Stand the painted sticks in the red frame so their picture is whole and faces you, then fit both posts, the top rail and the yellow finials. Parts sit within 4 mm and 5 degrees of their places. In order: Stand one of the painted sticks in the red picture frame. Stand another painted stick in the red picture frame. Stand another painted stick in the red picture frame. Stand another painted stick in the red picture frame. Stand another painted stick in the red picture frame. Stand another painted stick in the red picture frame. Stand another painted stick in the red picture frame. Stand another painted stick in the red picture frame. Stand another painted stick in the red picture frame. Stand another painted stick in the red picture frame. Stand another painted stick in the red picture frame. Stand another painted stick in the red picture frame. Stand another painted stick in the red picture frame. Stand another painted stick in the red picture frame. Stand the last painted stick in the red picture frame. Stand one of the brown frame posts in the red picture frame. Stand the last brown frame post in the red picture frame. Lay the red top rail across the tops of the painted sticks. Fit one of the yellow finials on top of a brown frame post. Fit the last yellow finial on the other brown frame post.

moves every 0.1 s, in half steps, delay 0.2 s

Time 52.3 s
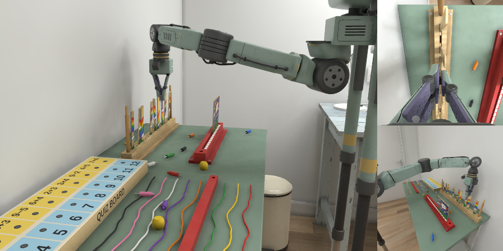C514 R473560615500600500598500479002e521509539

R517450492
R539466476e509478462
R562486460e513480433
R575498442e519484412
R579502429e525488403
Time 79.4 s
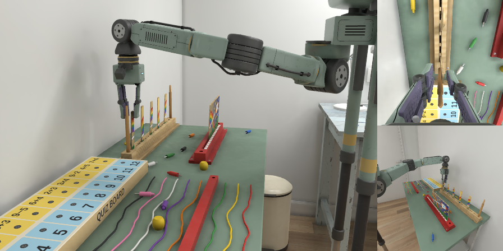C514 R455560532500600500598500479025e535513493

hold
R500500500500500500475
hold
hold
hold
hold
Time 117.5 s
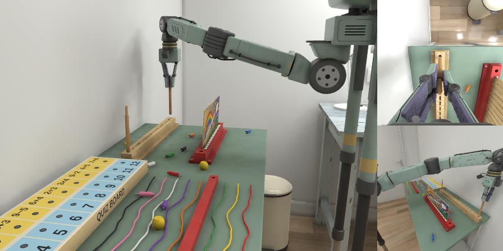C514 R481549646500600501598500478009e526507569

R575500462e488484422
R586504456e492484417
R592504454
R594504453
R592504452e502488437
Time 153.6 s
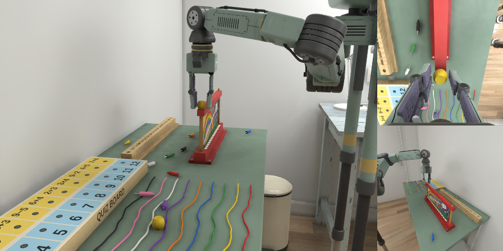C514 R510551525500600500598500478033e575504463

hold
hold
hold
hold
R500496500
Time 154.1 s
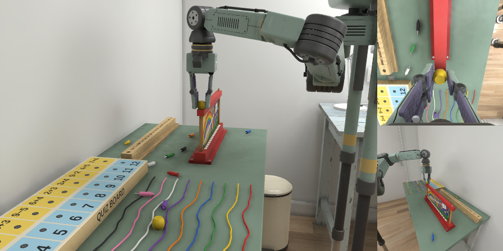C514 R510551525500600500598500478024e575504463

R500494500
hold
hold
hold
R500502500
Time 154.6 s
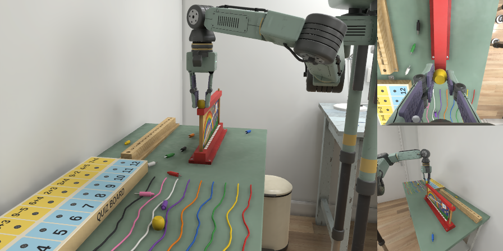C514 R510550525500600500598500478023e575504463

R500506500500500500519
hold
hold
hold
hold
hold
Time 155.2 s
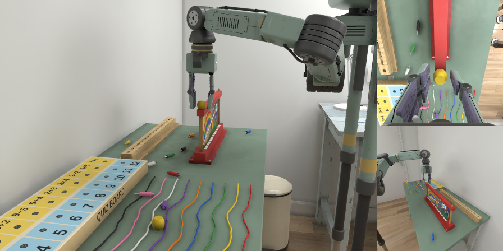C514 R510551525500600500598500478042e575504463

R500498500
R500484500e503486503
R500468500500500500505
R498460490
R493462477
R487476448e519498493
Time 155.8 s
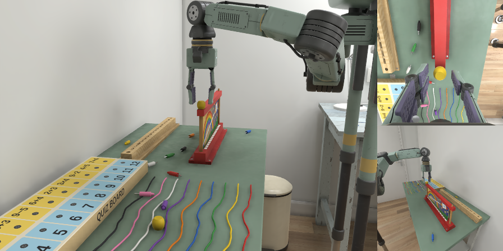C514 R510546525500600500598500478045e575502464

R480496423e526508488
R478510404e528520482
R477520401e526526481
R476528399e523526484
R475532401e517528486
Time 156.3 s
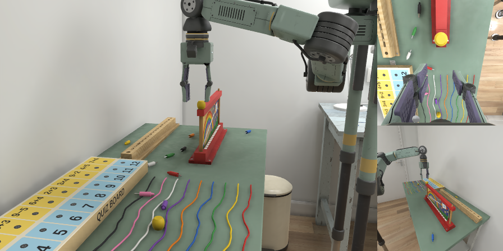C514 R505543507500600501598500478048e580503462

R477532401e514526489
R476534399e509526491
R477534401e503526493
R475534401e498524495
R475534401e495518497
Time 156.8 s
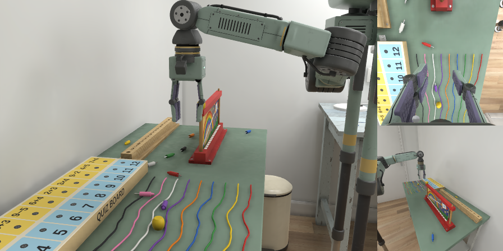C514 R499552480500600501598500478048e584511458

R475534401e489516499
R475534401e484518501
R474534402e476516504
R474534402e468516507
R474534402e462516511
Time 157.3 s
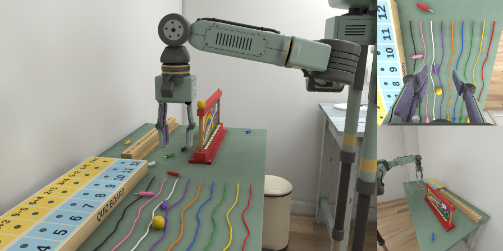C514 R493561453501600501598500478048e582516457

R475536405e456516515
R476542408
R480560425
R483574446
R488566468
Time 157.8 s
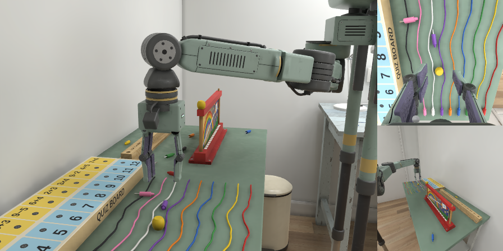C514 R487572427500600501598500478048e570521461

R492544488
R496522498
hold
hold
hold
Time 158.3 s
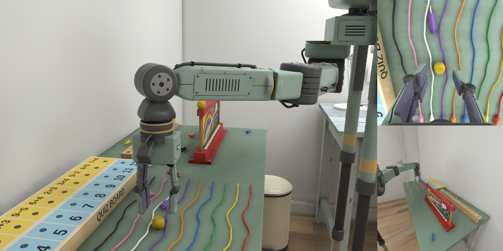C514 R485584422500600500598500478048e564529464

R500512500500500500490
R499524502
R499532502
R497534501e501510498
R500532500
R500526500
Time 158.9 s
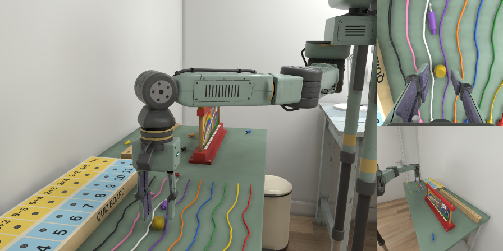C514 R485588422500600500598500478038e565531463

R500514500
hold
hold
R500500500500500500462
R500500500
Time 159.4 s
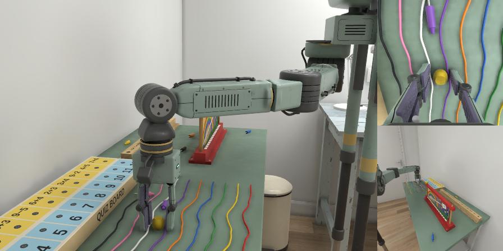C514 R484594422500600500598500478038e565533463

hold
hold
hold
hold
hold
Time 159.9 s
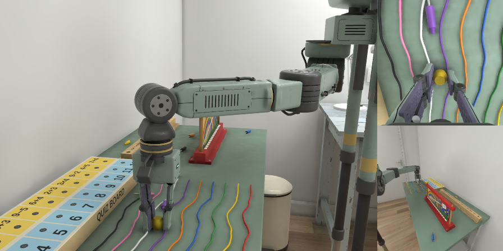C514 R484594422500600500598500478024e565533463

hold
R500490500
R500474500
R502448510
R505422527
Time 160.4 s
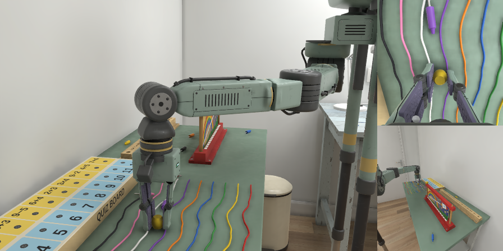C514 R484592422500600500598500478023e565533463

R512416550e536456484
R518428576500500500500e549462479
R522446591e555472481
R522452600e544476485
R525458604e535480490
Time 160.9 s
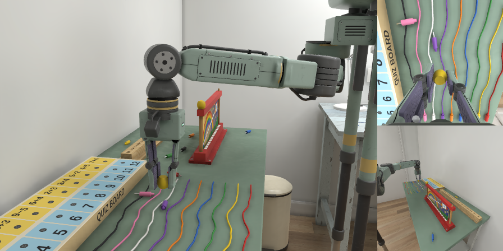C514 R487574435499600499598500478023e573524460

R524458606e528482493
R524460606e521480497
R523460603e513478500
R524460606e508478502
R522458605e503478503
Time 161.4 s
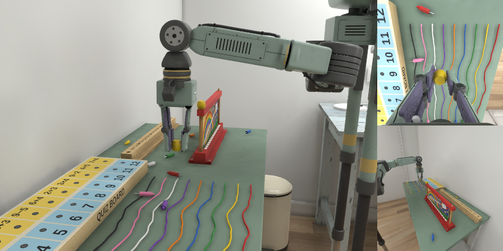C514 R494562462499600499598500478023e583518457

R523458603e495476506
R523458603e491472509
R523458608e486472511
R524458606e481472513
R523460603e477470516
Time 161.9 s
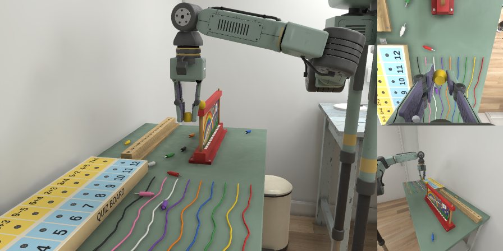C514 R501551490500600499598500478023e584511458

R522460605e473466521
R522464605e467468524
R522468609e463468527
R524478606e462468529
R523484608e459470532
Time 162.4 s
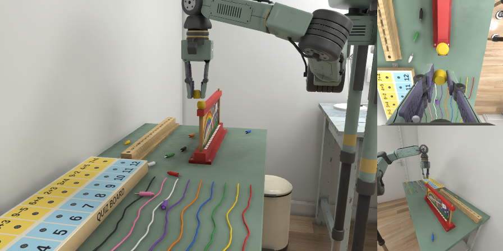C514 R507540518500600499598500478023e577502463

R523490612e455470536
R524498610e452472542
R525500608e441492543
R525500608e430506547
R524500610e428500555
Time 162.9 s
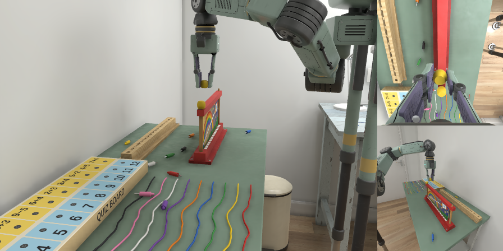C514 R514538547500600499598500478023e566493473

R525500613e422508563
R525500608
R524502606e434504577
R524500610e434506586
R524500610
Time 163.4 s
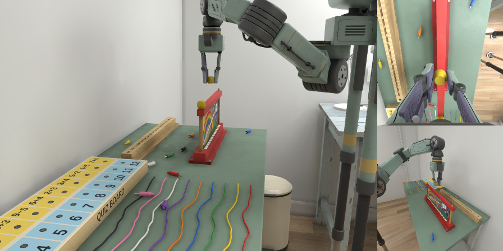C514 R521537577500600499598500478023e546493489

R525500608e449502596
R527500609e451512603
R524502606e463504600
R522504600e477494593
R518510576e488494569
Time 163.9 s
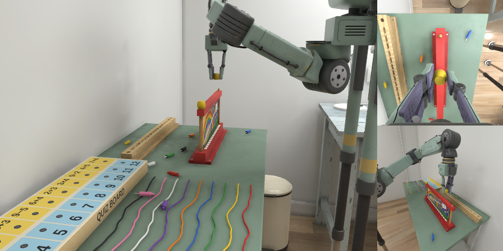C514 R528538606500600499598500478023e531494515

R510522544
R503522517
hold
R500502500
hold
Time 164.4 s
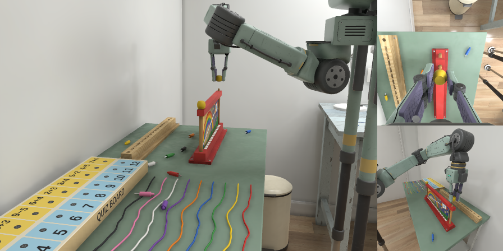C514 R531542621500600500598500479023e527494531

hold
R498512499
R500524500
R500528500
R500526500
R500524500
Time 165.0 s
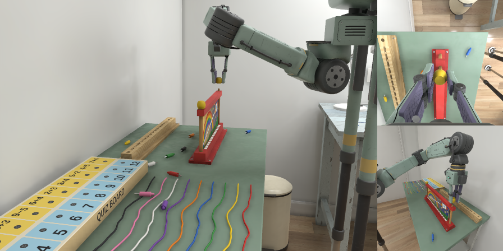C514 R531544621500600500598500478023e526496531

R500520500e499502497
R500518500
R500516500
R500516500
R501516498
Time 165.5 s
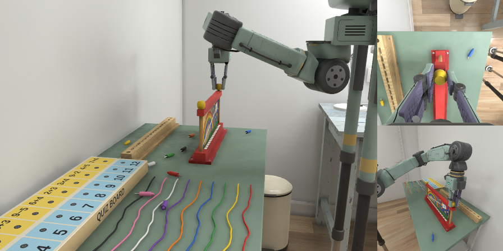C514 R531550621500600500598500478023e526498531

hold
R498514499
R498506499
R498500499
R500494500
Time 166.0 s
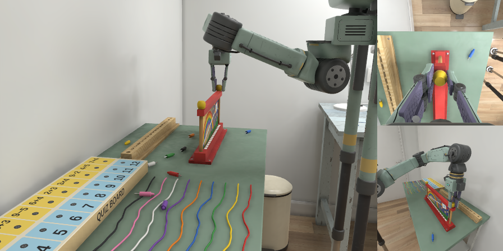C514 R531552621499600500598501478023e525499530

R500488500
hold
R500496500
hold
hold
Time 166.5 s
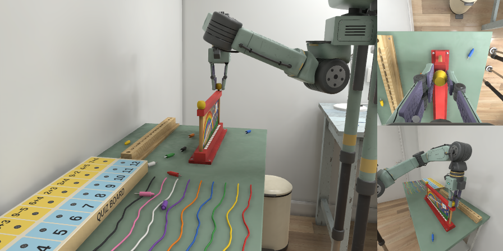C514 R531550621500600500598500478023e525498531

R500504500
R500508500500500500510
hold
R500502500
hold
R500498500
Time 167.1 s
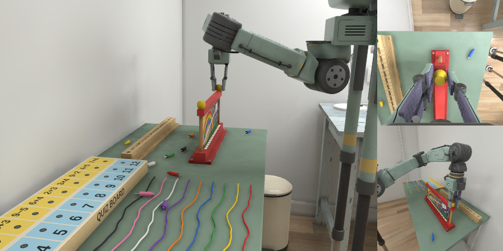C514 R531551621500600500598500478028e525499531

R500488500
R500478500
R500472500e506484501
R500474500e507482503
R500484500
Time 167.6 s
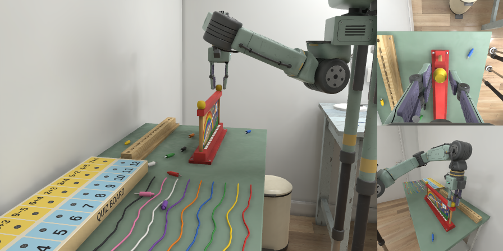C514 R531549621500600500598500478033e526498531

hold
R500500500
R500500500500500500467
hold
hold
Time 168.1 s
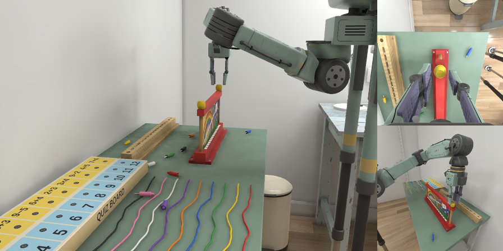C514 R531545621500600500598500478033e527496531

hold
hold
hold
hold
hold
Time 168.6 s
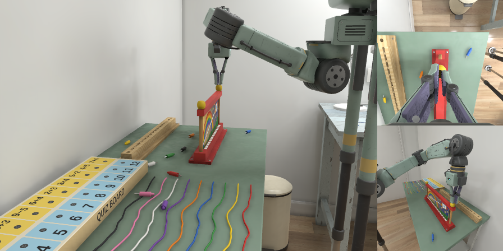C514 R531545621500600500598500478000e527496531

hold
R500506500
R500512500
R500518500
R500522500
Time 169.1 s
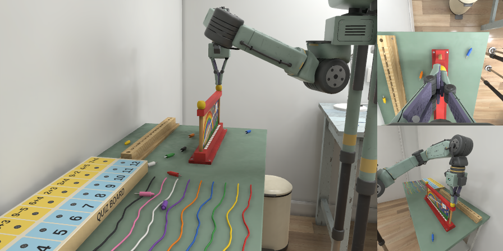C514 R531546621500600500598500478000e526496531

R500528500
R498532499
R499532497
hold
R498522499
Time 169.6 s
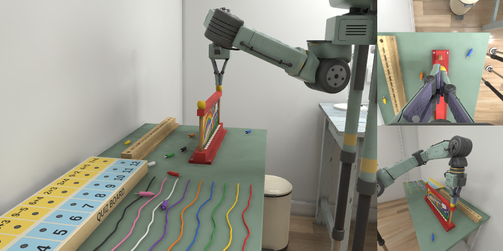C514 R531546621499600501598501478000e526497531

R498514499
R498504499
R500494500498500499527
R500494500
hold
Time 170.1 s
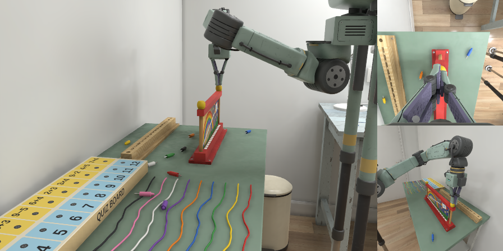C514 R531546620500600500598500478000e526497531

hold
hold
hold
hold
hold
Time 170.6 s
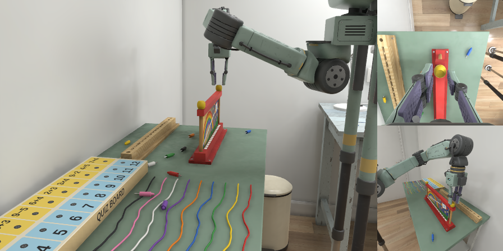C514 R531545620500600500598500478032e526496531

hold
R500510500e502498496
R500522500
R500528500
R500526500
R500514500
